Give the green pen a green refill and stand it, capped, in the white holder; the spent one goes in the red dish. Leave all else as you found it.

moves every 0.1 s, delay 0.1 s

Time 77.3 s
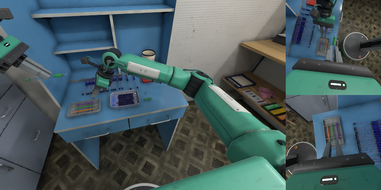C544 R437602356444582486477501597015e557580346 L420560333554583514525500403007e343551255

R501499499
hold
hold
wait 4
R502499500
hold
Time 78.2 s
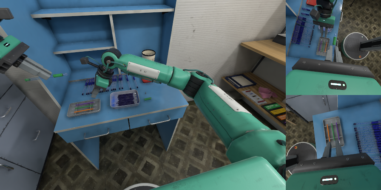C544 R437602355444582486477501597015e557580346 L420560333554583514525500403007e343551255

hold
hold
R499507498
R496516498
R492525497501499500500
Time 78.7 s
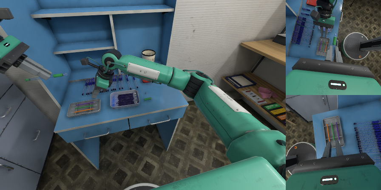C544 R436605355444582486477501597015e556581346 L420559333554583514525500403007e343551255

R490530497
R490530497
R493525498
R495517498
R496512498
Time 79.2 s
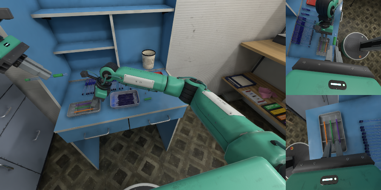C544 R432618355445582486476500597015e553587344 L420560333554583514525500403007e343551255

R498506498
R500502499
hold
hold
R501498499500500500485
hold
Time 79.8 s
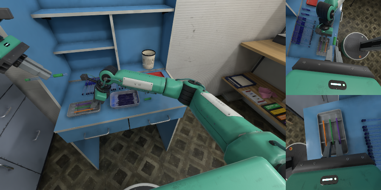C544 R431621354445582486476500597015e552589344 L420559333554583514525500403007e343551255

hold
hold
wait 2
R501490500
R504482500
R513477499500504500500
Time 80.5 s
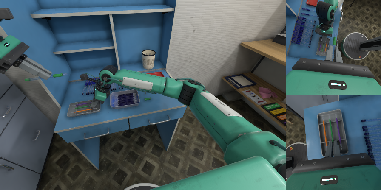C544 R431618354444582486476500597004e552587344 L420560333554583514525500403007e343551255

R526478499500508500500
R540479500500511501500
R551482500500514501500 L503499500
R557484500499516500500 L507503503
R558485500499517499500 L513509507
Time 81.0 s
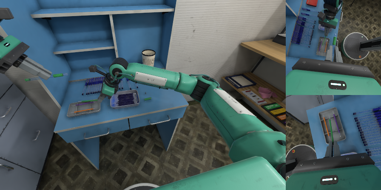C544 R449608354442582497494499600004e574583344 L420560333554583514525500403007e344551255

R558485501499516499500 L520516513
R559484503500514500500 L527521517e509504522
R560485506500510500500 L534526521e513503528
R559485508499507500500 L538529524
R557485511 L540531526
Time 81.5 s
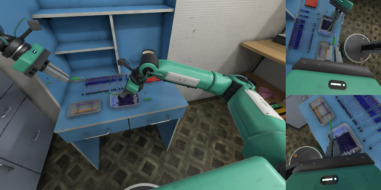C544 R479600356443582511518500598004e602579336 L433570342554583513525500403007e349553267

R554485512 L540531526
R548487512 L540531525
R539490509 L539531524
R524492506 L534527521
R512494502 L529523519
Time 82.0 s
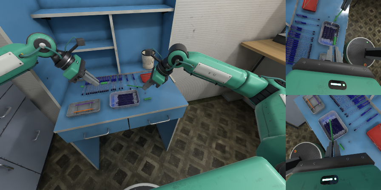C544 R502594361444582511520500598004e617576327 L451585354554583513525500403007e358558281

R498496499 L521516514
R490498496e493497506 L514511509
R490498496 L506505504
L501501500
hold
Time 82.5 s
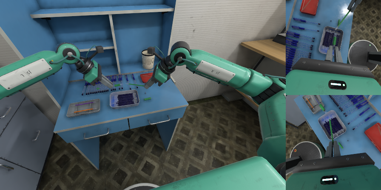C545 R502593361444582511520500598004e618574327 L461593361554583514525500403007e365562289

hold
L500499499
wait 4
R498500499
L499499499
hold
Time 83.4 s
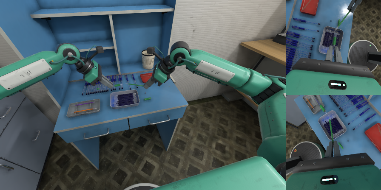C544 R501593361444582511520501598004e617574327 L461593361554583514525500403007e365562289

hold
hold
R498498499501500499500
R496497498501500498500
R495498497
R495498497
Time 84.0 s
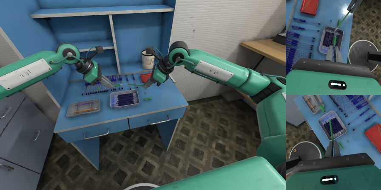C544 R501593361445583512520500598004e616574328 L461593361554583514525500403007e365562289

hold
R499499497
R500499496
R500499496
R500499497
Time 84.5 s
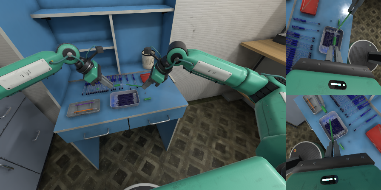C544 R499593360445583512520499598004e615574329 L461593361554583514525500403007e365562289

R500499498500499500500 L500499499
R499499501500495500500
R499499506499490500500
R499499510499486500500
R498499513500483500500
